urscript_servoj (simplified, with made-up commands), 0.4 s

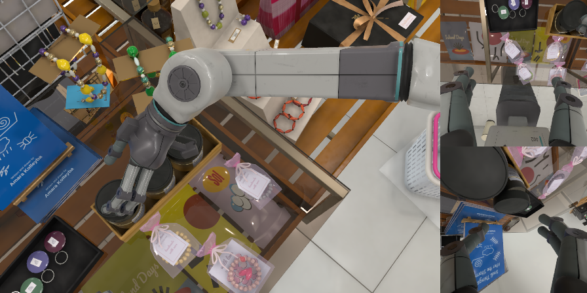R joints -56 134 45 87 -20 45 42, 630 -130 133, 17 70 -69, -79 51 33, 84, tips 0 -51 146, 12 50 147, -12 50 146. L joints 124 27 -98 85 -65 97 -32, 487 53 241, 0 0 -100, 0 -100 0, 126, tips 0 75 145, 12 -74 147, -12 -74 147. Torso joints 282. Camera 396 -119 742, 23 -27 -94, -74 -67 1
right: servoj([-0.9712, 2.3347, 0.7915, 1.5260, -0.3458, 0.7939, 0.7403])
right: rq_move(85)
right: set_thumb([0.000, -0.051, 0.146])
right: set_index([0.012, 0.050, 0.147])
right: set_middle([-0.012, 0.050, 0.146])
left: servoj([2.1636, 0.4730, -1.7108, 1.4905, -1.1345, 1.7010, -0.5561])
left: rq_move(0)
left: set_thumb([0.000, 0.075, 0.145])
left: set_index([0.012, -0.074, 0.147])
left: set_middle([-0.012, -0.074, 0.147])
set_torso([0.282])

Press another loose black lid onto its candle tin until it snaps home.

right: servoj([-1.0326, 2.3172, 0.8407, 1.5411, -0.2892, 0.7483, 0.6926])
right: rq_move(84)
right: set_thumb([0.000, -0.052, 0.146])
left: servoj([2.1643, 0.4738, -1.7102, 1.4914, -1.1341, 1.7012, -0.5555])
